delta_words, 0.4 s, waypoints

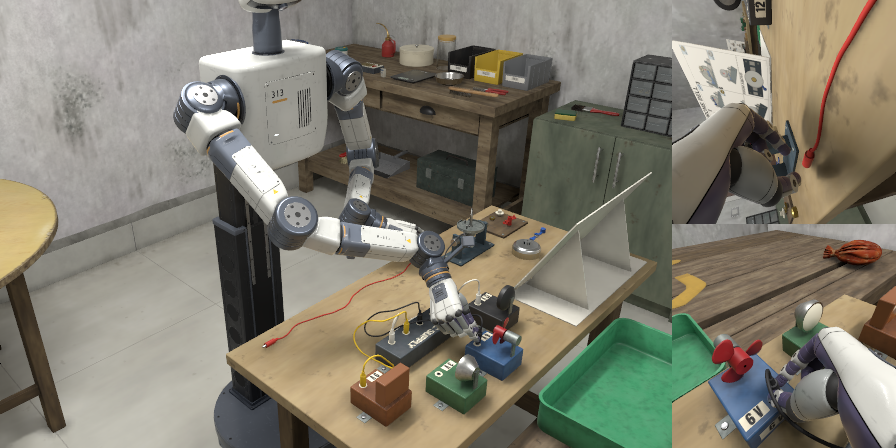R 292 869 1146, 58 78 -22, -27 -7 -96, 0, tips 16 35 125, 16 55 125, 6 45 63, -10 43 56, -22 42 51. L 218 901 1588, 58 61 53, -70 6 71, 12, tips 15 -28 124, 15 -65 126, 7 -44 74, -10 -40 66, -22 -39 59. Base. Camera 937, -1 46 89, 100 2 0

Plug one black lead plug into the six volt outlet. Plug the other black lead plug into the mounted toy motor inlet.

R right 4 up 4 near 1 tipaway 4 cw 5 tipright 1 open 7t499496499i499509501m500499511r500498509l501497508 L right 2 down 1 near 2 tipaway 0 open 1t500500500i500500500m500500500r500500499l501500500 B500500500
